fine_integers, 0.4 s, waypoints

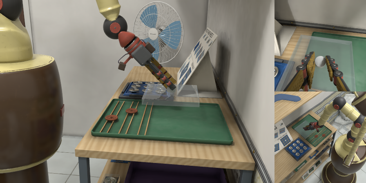R 591 -12 111, 69 -1 -72, -1 -100 1, 29. Camera 394 -989 388, 8 95 -30, 100 -8 0
59110,-1249,11083,29029,-92,11657,2873

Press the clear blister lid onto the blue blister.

55491,15001,10917,29106,-26,11679,1654
